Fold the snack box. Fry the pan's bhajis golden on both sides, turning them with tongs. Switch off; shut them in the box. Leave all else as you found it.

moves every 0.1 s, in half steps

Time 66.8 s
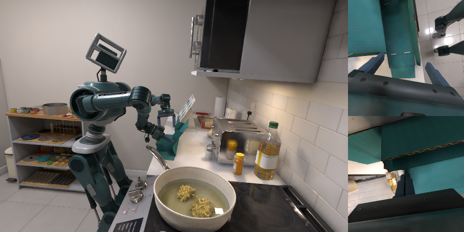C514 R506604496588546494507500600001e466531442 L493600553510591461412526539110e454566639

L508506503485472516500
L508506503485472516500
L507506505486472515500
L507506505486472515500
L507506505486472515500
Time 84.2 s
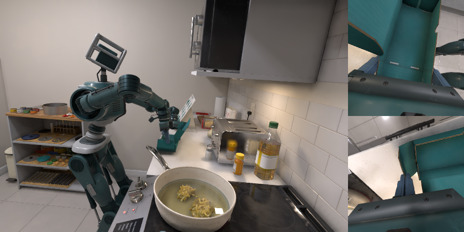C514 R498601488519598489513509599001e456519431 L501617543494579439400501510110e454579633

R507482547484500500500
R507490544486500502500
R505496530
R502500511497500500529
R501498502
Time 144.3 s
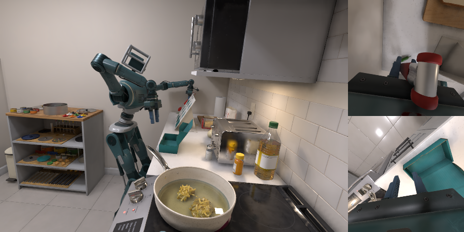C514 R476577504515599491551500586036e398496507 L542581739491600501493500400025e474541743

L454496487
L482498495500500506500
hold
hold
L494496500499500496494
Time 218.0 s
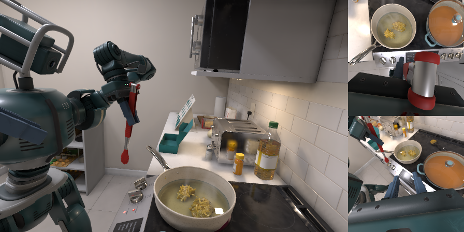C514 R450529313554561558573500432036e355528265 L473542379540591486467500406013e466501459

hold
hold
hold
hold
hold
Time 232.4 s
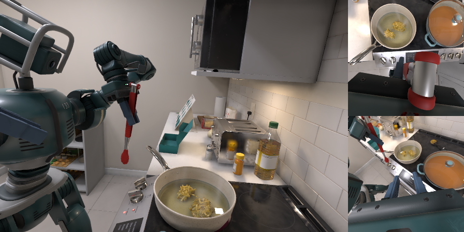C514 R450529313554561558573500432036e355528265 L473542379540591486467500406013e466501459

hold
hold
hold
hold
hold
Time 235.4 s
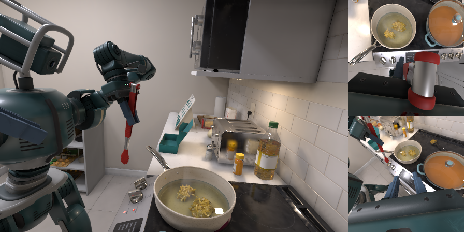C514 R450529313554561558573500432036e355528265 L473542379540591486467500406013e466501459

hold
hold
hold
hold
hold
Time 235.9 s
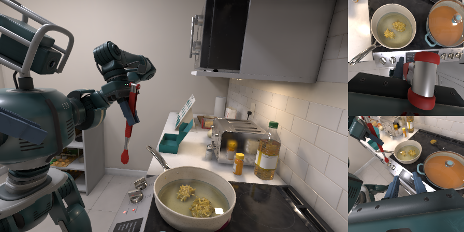C514 R450529313554561558573500432036e355528265 L473542379540591486467500406013e466501459

hold
hold
hold
hold
hold
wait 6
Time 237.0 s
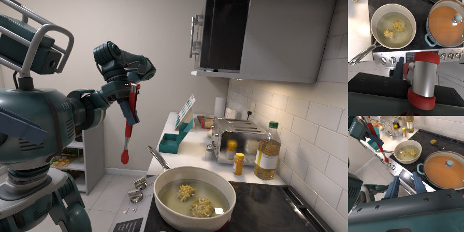C514 R450529313554561558573500432036e355528265 L473542379540591486467500406013e466501459

hold
hold
hold
hold
hold
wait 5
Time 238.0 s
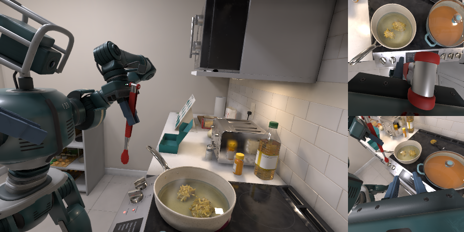C514 R450529313554561558573500432036e355528265 L473542379540591486467500406013e466501459

hold
hold
hold
hold
hold
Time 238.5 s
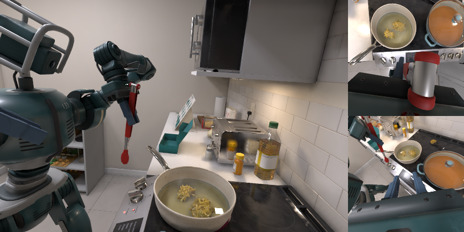C514 R450529313554561558573500432036e355528265 L473542379540591486467500406013e466501459

hold
hold
hold
hold
hold
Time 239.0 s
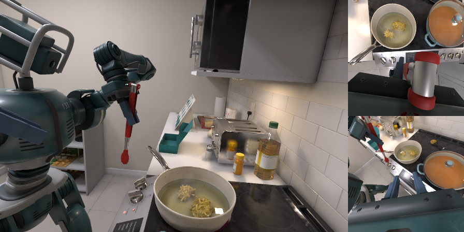C514 R450529313554561558573500432036e355528265 L473542379540591486467500406013e466501459

hold
hold
hold
hold
hold
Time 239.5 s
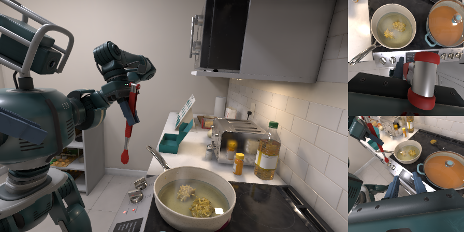C514 R450529313554561558573500432036e355528265 L473542379540591486467500406013e466501459

hold
hold
hold
hold
hold
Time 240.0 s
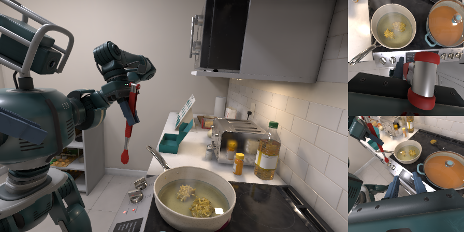C514 R450529313554561558573500432036e355528265 L473542379540591486467500406013e466501459

hold
hold
hold
hold
hold
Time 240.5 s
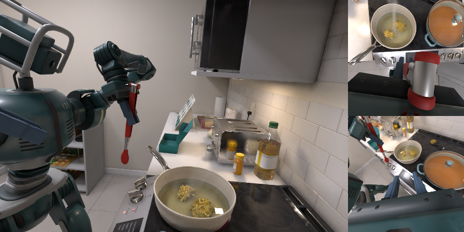C514 R450529313554561558573500432036e355528265 L473542379540591486467500406013e466501459

hold
hold
hold
hold
hold
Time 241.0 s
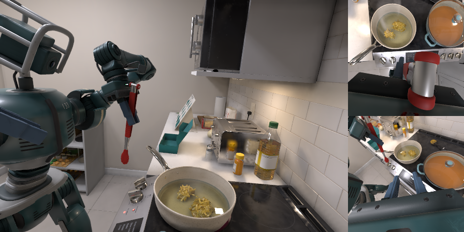C514 R450529313554561558573500432036e355528265 L473542379540591486467500406013e466501459

hold
hold
hold
hold
hold
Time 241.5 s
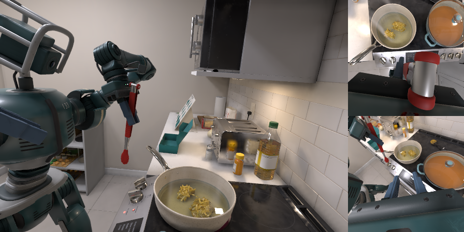C514 R450529313554561558573500432036e355528265 L473542379540591486467500406013e466501459

hold
hold
hold
hold
hold
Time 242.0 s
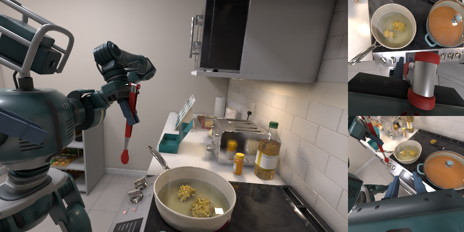C514 R450529313554561558573500432036e355528265 L473542379540591486467500406013e466501459

hold
hold
hold
hold
hold
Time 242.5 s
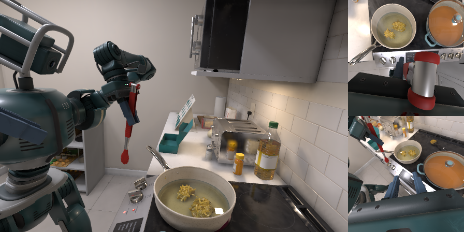C514 R450529313554561558573500432036e355528265 L473542379540591486467500406013e466501459

hold
hold
hold
hold
hold
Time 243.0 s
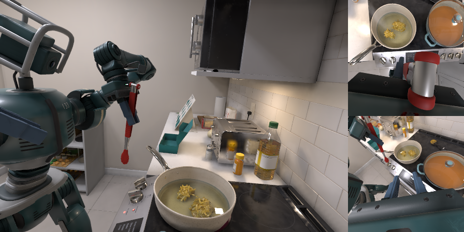C514 R450529313554561558573500432036e355528265 L473542379540591486467500406013e466501459

hold
hold
hold
hold
hold
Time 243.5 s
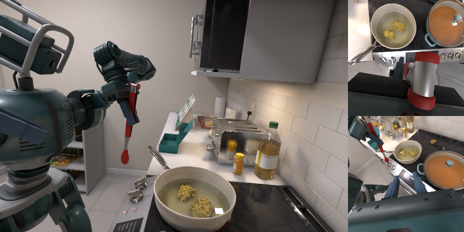C514 R450529313554561558573500432036e355528265 L473542379540591486467500406013e466501459

hold
hold
hold
hold
hold
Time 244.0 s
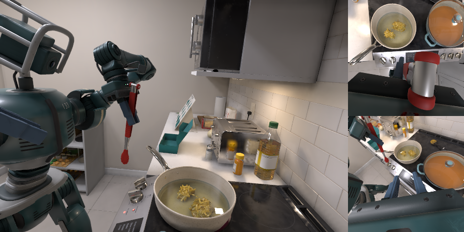C514 R450529313554561558573500432036e355528265 L473542379540591486467500406013e466501459

hold
hold
hold
hold
hold
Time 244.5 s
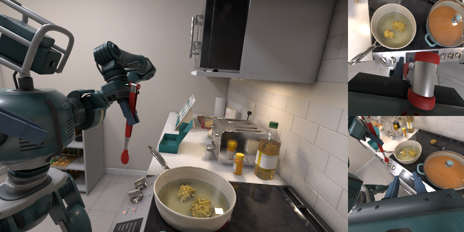C514 R450529313554561558573500432036e355528265 L473542379540591486467500406013e466501459

hold
hold
hold
hold
hold
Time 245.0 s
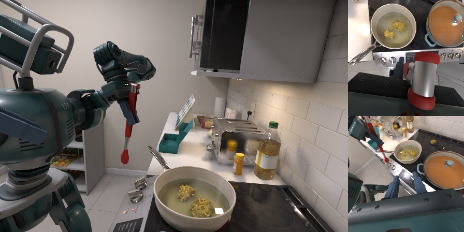C514 R450529313554561558573500432036e355528265 L473542379540591486467500406013e466501459

hold
hold
hold
hold
hold
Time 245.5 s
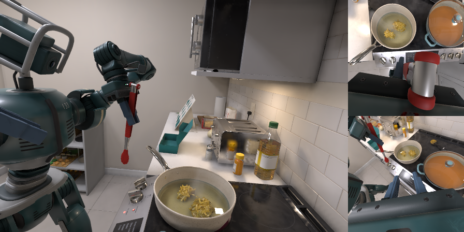C514 R450529313554561558573500432036e355528265 L473542379540591486467500406013e466501459

hold
hold
hold
hold
hold
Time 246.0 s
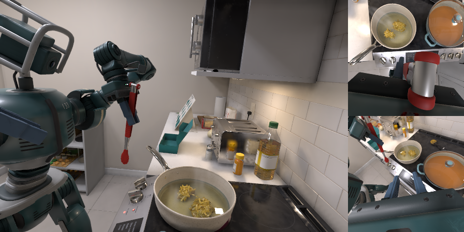C514 R450529313554561558573500432036e355528265 L473542379540591486467500406013e466501459

hold
hold
hold
hold
hold
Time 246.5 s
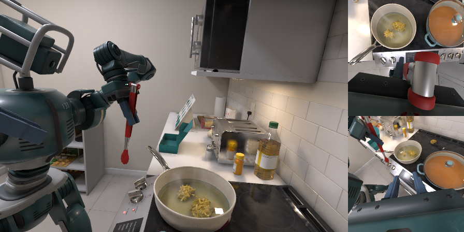C514 R450529313554561558573500432036e355528265 L473542379540591486467500406013e466501459

hold
hold
hold
hold
hold
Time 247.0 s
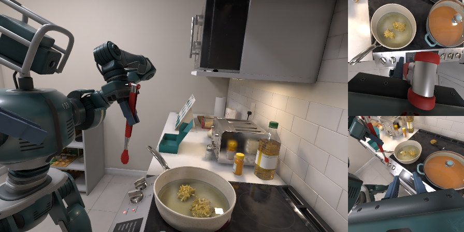C514 R450529313554561558573500432036e355528265 L473542379540591486467500406013e466501459

hold
hold
hold
hold
hold
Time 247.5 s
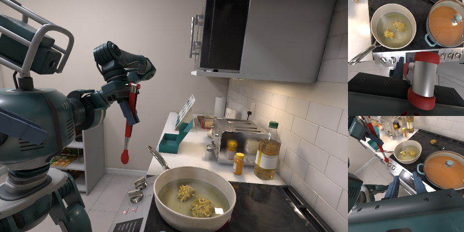C514 R450529313554561558573500432036e355528265 L473542379540591486467500406013e466501459

hold
hold
hold
hold
hold
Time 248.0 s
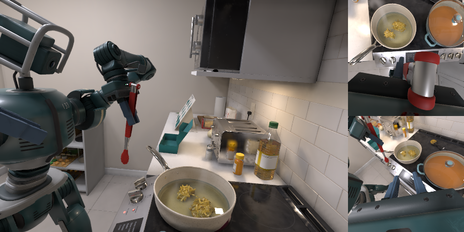C514 R450529313554561558573500432036e355528265 L473542379540591486467500406013e466501459

hold
hold
hold
hold
hold
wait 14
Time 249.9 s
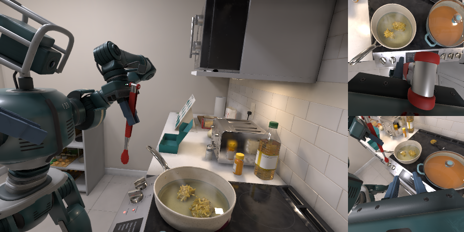C514 R450529313554561558573500432036e355528265 L473542379540591486467500406013e466501459

hold
hold
hold
hold
hold
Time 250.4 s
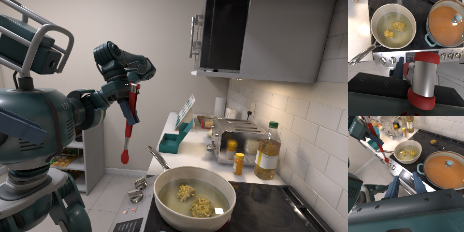C514 R450529313554561558573500432036e355528265 L473542379540591486467500406013e466501459

hold
hold
hold
hold
hold
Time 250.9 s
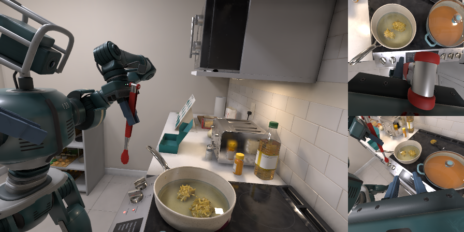C514 R450529313554561558573500432036e355528265 L473542379540591486467500406013e466501459

hold
hold
hold
hold
hold
